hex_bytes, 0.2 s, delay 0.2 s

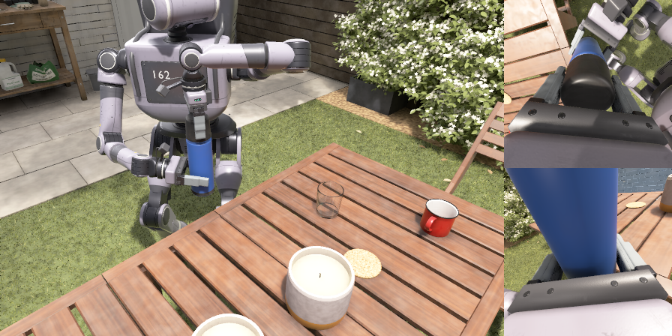R -141 630 912, 99 12 -4, -4 0 -100, 79. L -158 468 912, 0 100 0, -32 0 95, 73. Camera 1428, 0 55 83, 100 -1 0

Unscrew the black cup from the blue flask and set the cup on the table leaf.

7F98127F77107EE8126A37F98037F77F080E2C16A3
